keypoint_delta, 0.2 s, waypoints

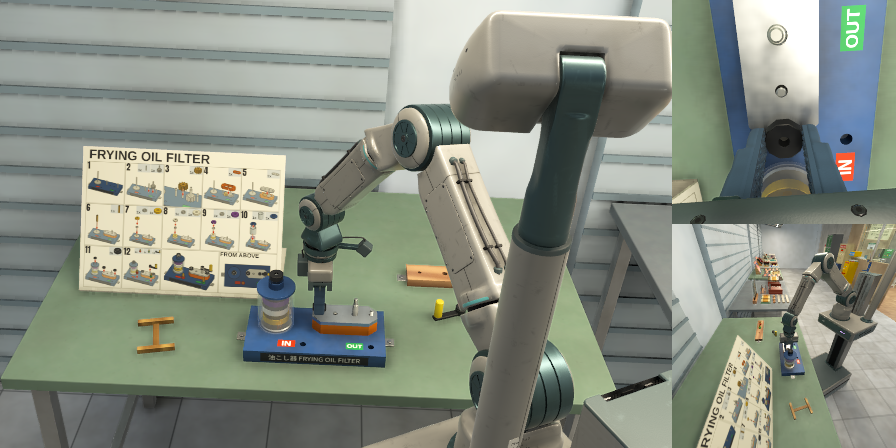R 6 974 1220, 1 100 -1, 2 -1 -100, 27. Base. Camera 1060, 2 54 84, 100 -4 0

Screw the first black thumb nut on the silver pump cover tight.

R500500499501500491500500508 B500500500
